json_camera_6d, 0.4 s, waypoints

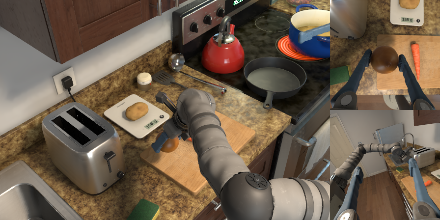R 426 -175 1015, -82 45 -36, -56 -44 70, 124. L 7 95 1174, -29 42 86, 77 -43 47, 71. Camera 981, -4 -76 -65
{"right": {"position": [0.426, -0.175, 1.015], "rotation": [-0.157, -0.778, -0.609, -0.558, -0.439, 0.704], "gripper": 0.124}, "left": {"position": [0.007, 0.095, 1.174], "rotation": [-0.570, -0.797, 0.200, 0.769, -0.432, 0.470], "gripper": 0.071}}

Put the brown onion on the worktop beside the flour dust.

{"right": {"position": [0.426, -0.176, 1.014], "rotation": [-0.157, -0.778, -0.609, -0.558, -0.439, 0.704], "gripper": 0.124}, "left": {"position": [0.129, 0.023, 1.244], "rotation": [-0.202, -0.923, 0.327, 0.977, -0.166, 0.133], "gripper": 0.061}}
